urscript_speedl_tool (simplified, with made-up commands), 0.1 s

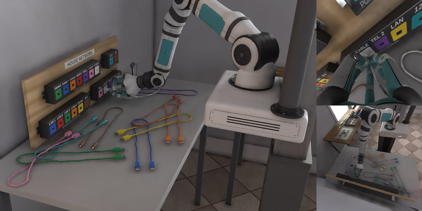R -201 640 1578, -87 37 31, 35 93 -13, 2, tips 0 -6 141, 10 0 144, 5 9 147, -3 9 146, -9 0 144. Base. Camera 707, 1 41 91, 100 -3 0

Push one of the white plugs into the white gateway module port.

speedl(in_tool([0.003, 0.025, -0.045, 0.00, 0.00, 0.00]), a=5)
rq_move(255)
set_thumb([0.000, -0.137, 0.071])
set_index([0.195, -0.062, 0.121])
set_middle([0.121, 0.169, 0.135])
set_ring([-0.124, 0.175, 0.130])
set_little([-0.200, -0.057, 0.125])
set_base([0.004, 0.000, 0.00])
